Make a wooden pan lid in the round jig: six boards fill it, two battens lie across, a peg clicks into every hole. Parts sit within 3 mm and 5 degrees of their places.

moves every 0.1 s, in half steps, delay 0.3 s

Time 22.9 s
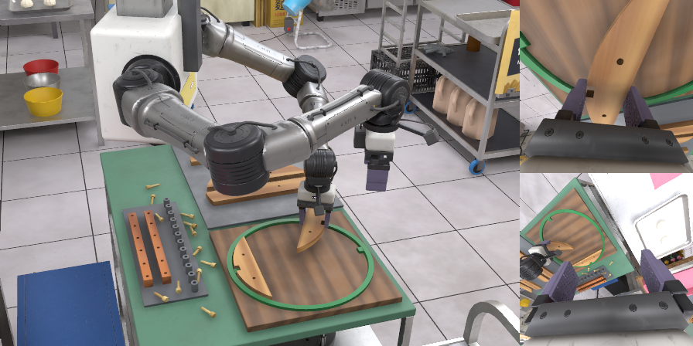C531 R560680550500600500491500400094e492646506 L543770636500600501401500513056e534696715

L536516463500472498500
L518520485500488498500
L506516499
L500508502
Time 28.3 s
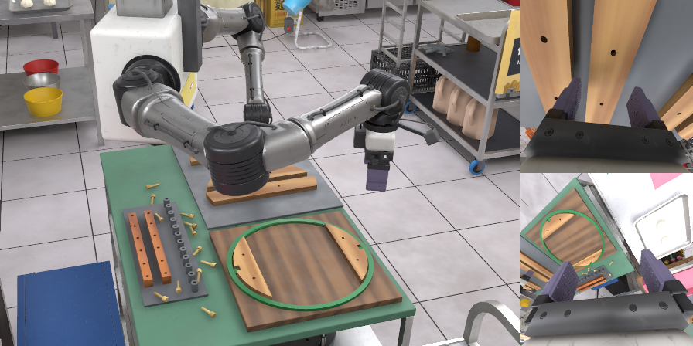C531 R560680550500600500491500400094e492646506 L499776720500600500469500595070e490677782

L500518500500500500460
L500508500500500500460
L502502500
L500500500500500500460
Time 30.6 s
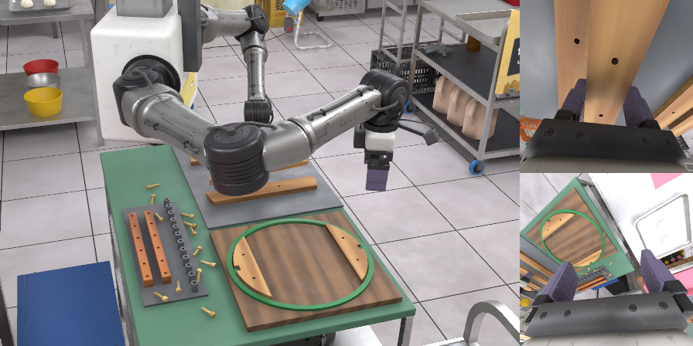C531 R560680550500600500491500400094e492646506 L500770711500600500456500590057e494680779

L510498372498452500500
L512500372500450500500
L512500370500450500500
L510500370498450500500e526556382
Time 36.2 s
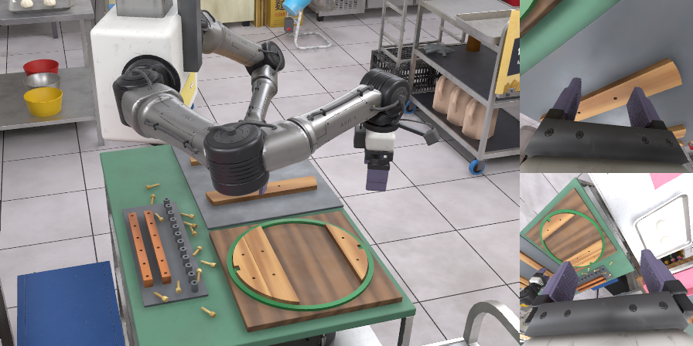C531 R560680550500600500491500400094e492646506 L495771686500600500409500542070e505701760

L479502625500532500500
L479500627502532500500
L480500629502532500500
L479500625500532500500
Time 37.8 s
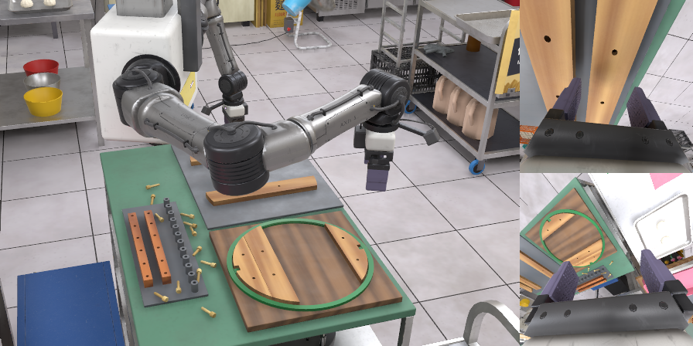C531 R560680550500600500491500400094e492646506 L480775780500600500468500595070e452653794

hold
L500500500
L500506500
L500516500500502500500
L500524500
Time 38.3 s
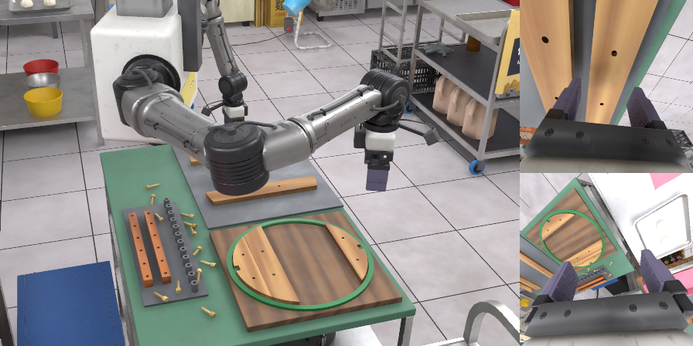C531 R560680550500600500491500400094e492646506 L480776780500600500468500595070e453653794

L500526500
L500522500500500500460
L500514502500500500460
L500506500500500500460
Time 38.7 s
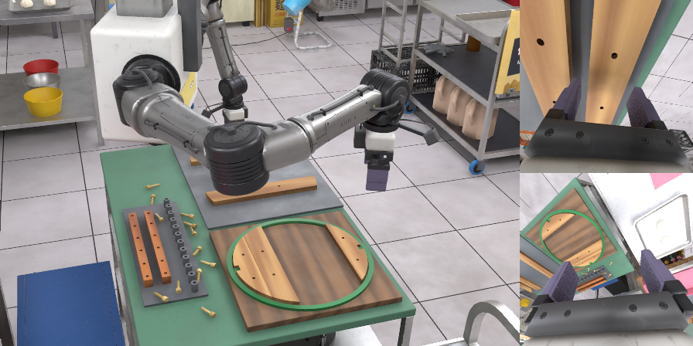C531 R560680550500600500491500400094e492646506 L480779780500600500469500595070e455656794

hold
L500500500500500500460
L500498500500500500490
L500498500500500500490
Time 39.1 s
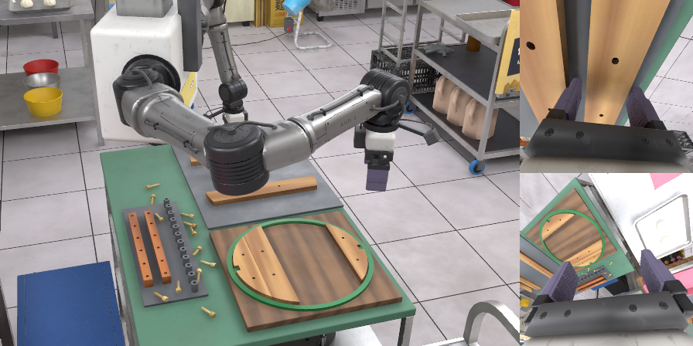C531 R560680550500600500491500400094e492646506 L480782780500600500469500595063e458658794

L500500502500500500490
hold
hold
hold
hold
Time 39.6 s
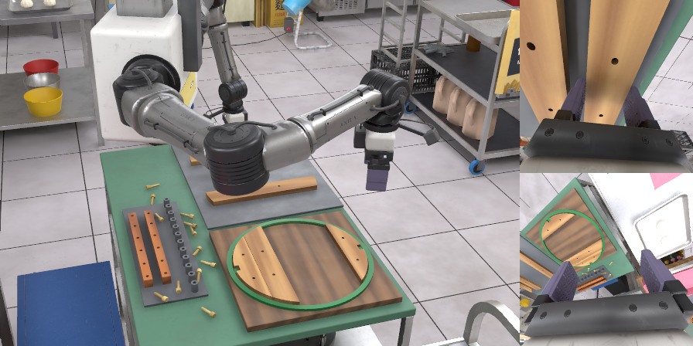C531 R560680550500600500491500400094e492646506 L480782780500600500469500595057e458658794

L500484500
L500466498
L503448493500498500500
L507440484500494500500
L519456456500488500500
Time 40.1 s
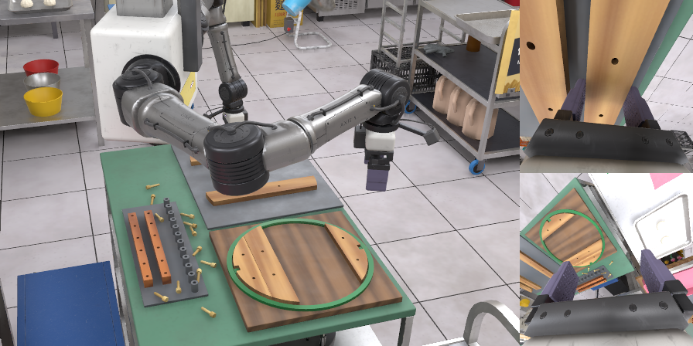C531 R560680550500600500491500400094e492646506 L480781780500600500469500595057e457657794

L532480425500480500500
L545496399500474500500
L549500386500470500500
L551500382500468500500
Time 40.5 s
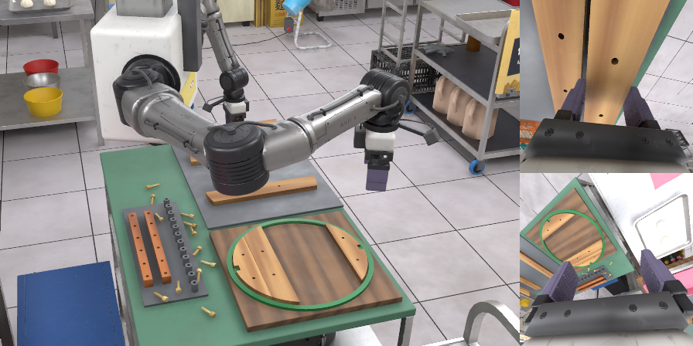C531 R560680550500600500491500400094e492646506 L481770776500600500465500594057e451650794

L551500382498468500500
L552498381498468500500
L551500382500468500500e598560469
L551500382500468500500
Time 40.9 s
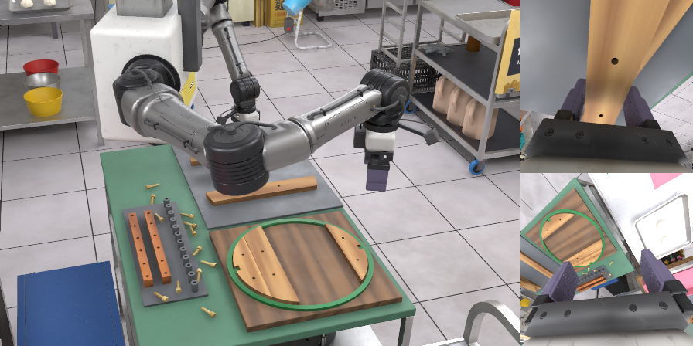C531 R560680550500600500491500400094e492646506 L492770752500600501445499584057e461659793

L552498381500468500500
L549500382500468500500
L551500382500468500500
L551500382498468500500
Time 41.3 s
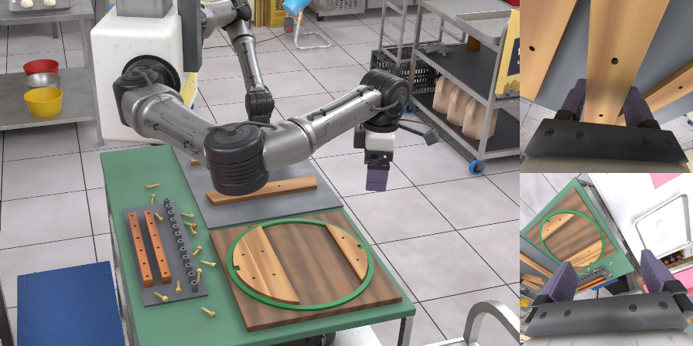C531 R560680550500600500490500400094e492646506 L503770727500600500427500568057e482672787

L551500382498468500500
L551500382500468500500
L551498382500468500500e572544402
L551498382500468498500e566536399
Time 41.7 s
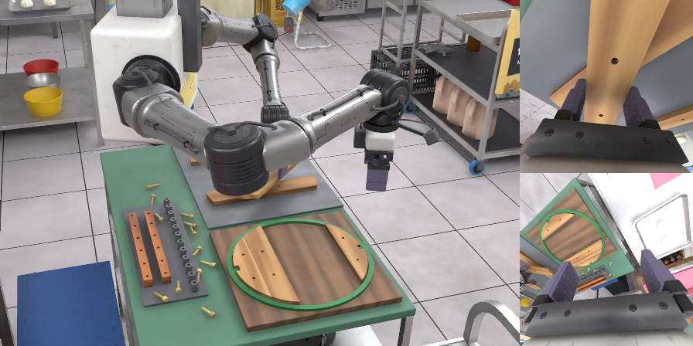C531 R560680550500600500490500400094e492646506 L514770701500600500412500548057e502686772

L551498382500468498500
L551500382498470500500
L551500382498470500500
L551498382500468498500
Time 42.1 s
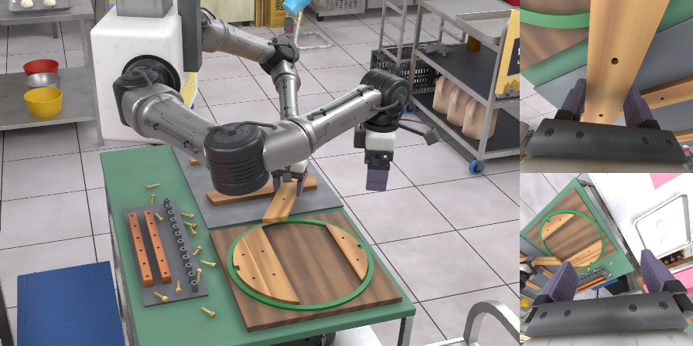C531 R560680550500600500490500400094e492646506 L525770675500600501403500525057e517696751

L551498382500468498500
L551500384500468500500
L549500386500468500500
L545502397500472498500e509502391
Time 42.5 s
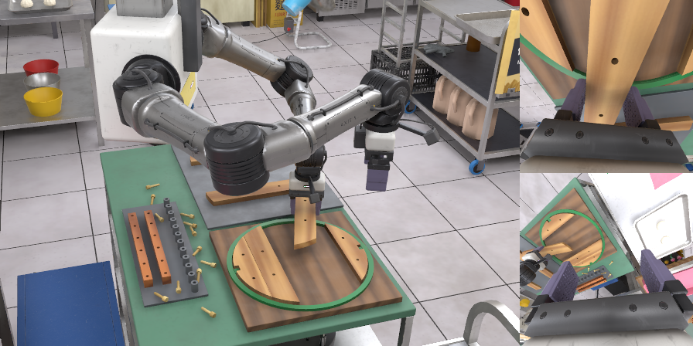C531 R560680550500600500491500400094e492646506 L536770649500600500400500502057e526703728

L538506412500478498500
L525512445500486498500
L512520476
L506518497500498498500
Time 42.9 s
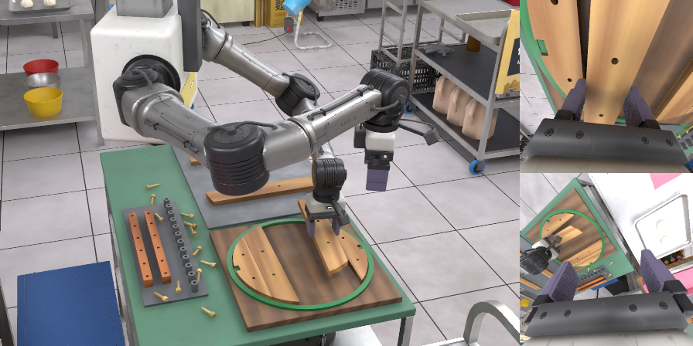C531 R560680550500600500491500400094e492646506 L546770625499600501402500478057e529706702

L502508502
hold
L500500500
hold
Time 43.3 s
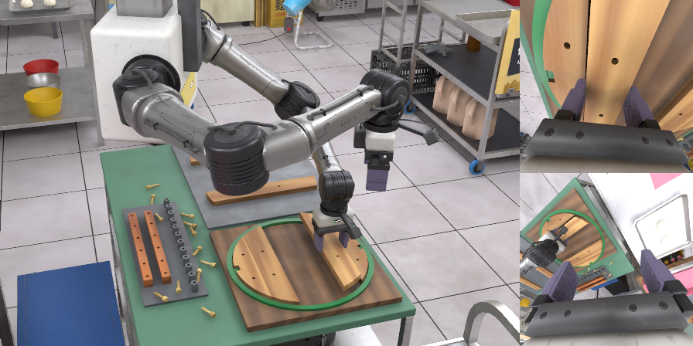C531 R560680550500600500491500400094e492646506 L550773617500600501404500472057e528707693

L500500500
hold
L500506502
L500512502
L500514500
L502512500
L504512501
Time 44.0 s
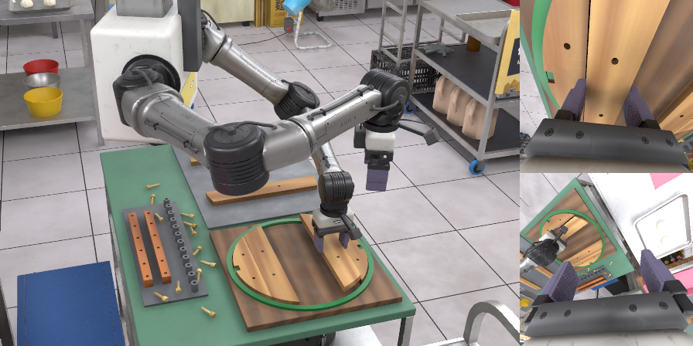C531 R560680550500600500491500400094e492646506 L550774617500600500404501472057e528707693

L504510501
L504506501
hold
hold
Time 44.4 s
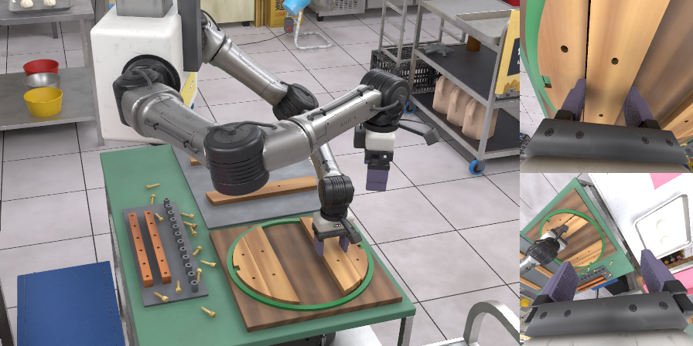C531 R560680550500600500491500400094e492646506 L550777617500600501404501472057e527708692

hold
L500500500500500502510
L500500500500500502507
hold
hold
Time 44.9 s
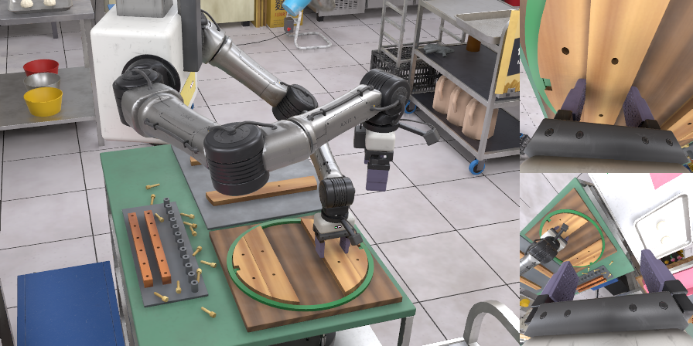C531 R560680550500600500491500400094e492646506 L551778617500600500404501472057e527709692

hold
hold
L500488502
L498466502
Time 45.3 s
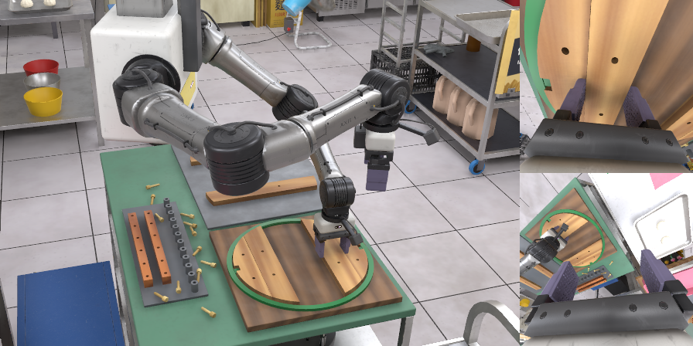C531 R560680550500600500491500400094e492646506 L551778617500600500404500472063e527709692

L491460518500510500506
L479474542500524500500
L462490572500538500500
L448498596500550500500e504486603
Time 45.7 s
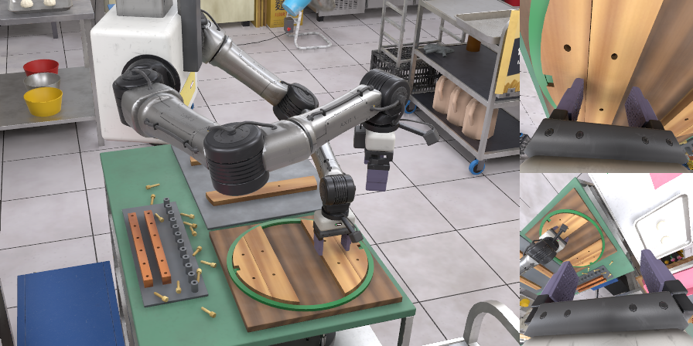C531 R560680550500600500491500400094e492646506 L550775617500600500404500472064e528707693

L442502610500556500500e499480612
L439502614500560502500
L439502614500562502500
L439502614500562502500
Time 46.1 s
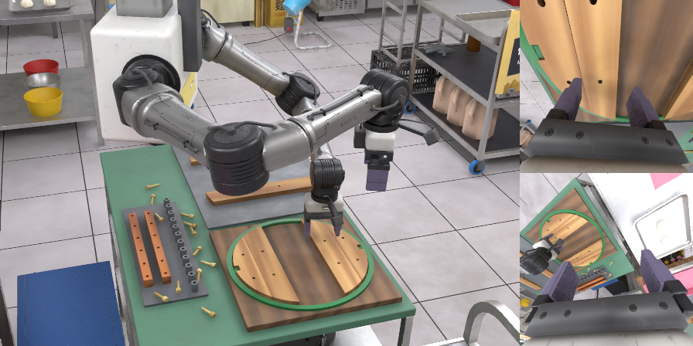C531 R560680550500600500491500400094e492646506 L543771632500600500400501498070e529705710

L439502614500560502500
L438502612500560502500
L439502614500560500500
L439502614500560500500e457454593
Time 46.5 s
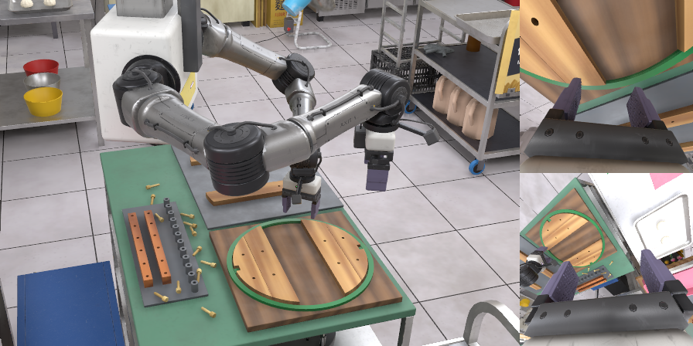C531 R560680550500600500491500400094e492646506 L530771656500600500409500542070e526700734

L440502610500558500500
L443504605500556500500
L452512585502546502500
L469520556502530502500
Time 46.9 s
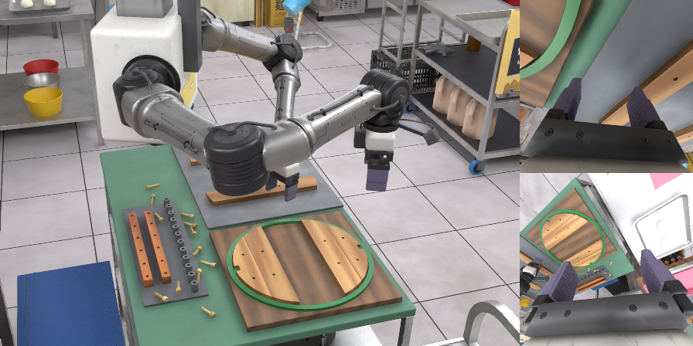C531 R560680550500600500491500400094e492646506 L516772681500600500437500578070e517691755

L486520527500516500500
L496514511
L499508504
hold
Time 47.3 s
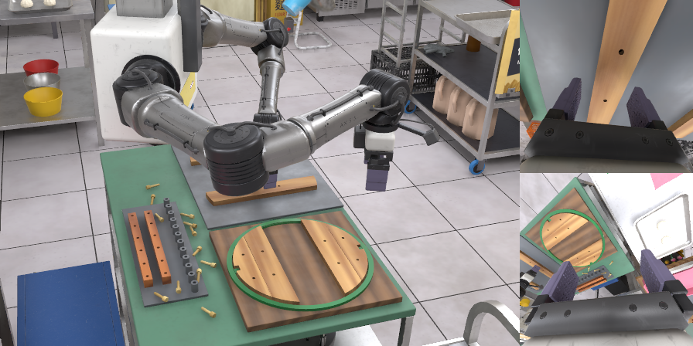C531 R560680550500600500491500400094e492646506 L506774699500600500466500594070e507685769

hold
hold
L500510498
L500522498
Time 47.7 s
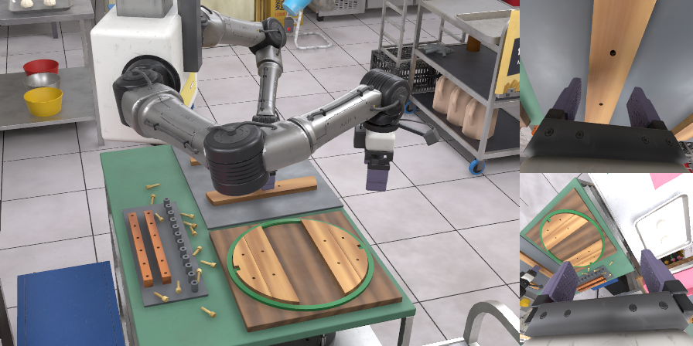C531 R560680550500600500491500400094e492646506 L506776701500600500469500595070e506685769

L500526498
L500524500500500500460
L500518500500500500460
L500510500500500500460
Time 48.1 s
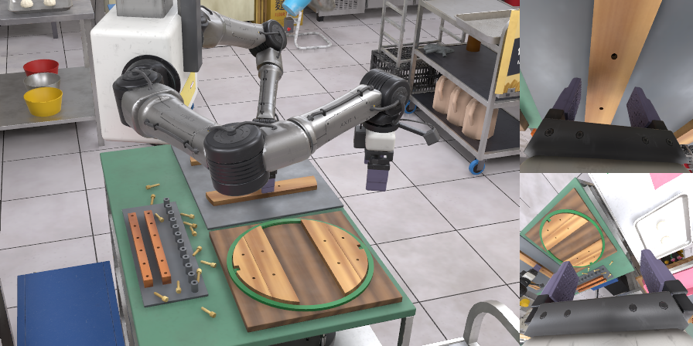C531 R560680550500600500491500400094e492646506 L506779700500600500469500595070e506687768

L500502500500500500460
L500500500500500500460
L500500500500500500490
L500500500500500500490
